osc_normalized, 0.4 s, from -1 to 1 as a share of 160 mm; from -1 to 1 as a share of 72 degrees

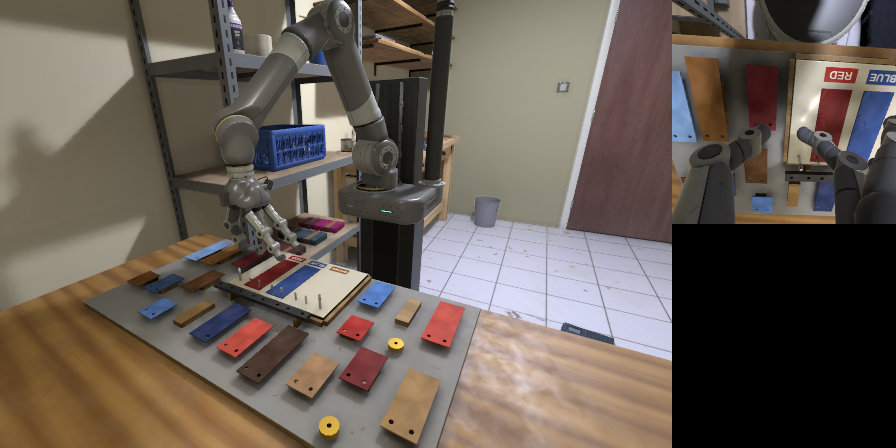R 512 -126 82, 0 0 -100, -1 100 0, 35, tips 0 -30 176, 30 124 157, 0 28 178, -30 124 157. Base. Camera 1014 457 408, -79 -51 -35, -53 85 -3

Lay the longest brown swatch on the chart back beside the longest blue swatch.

[-0.087, -0.554, -0.026, 0.000, 0.000, 0.000, 0.55, 0.000, 0.000, 0.000, 0.000, 0.000, 0.000, 0.000, 0.000, 0.000, 0.000, 0.000, 0.000, 0.000, 0.000, 0.000]
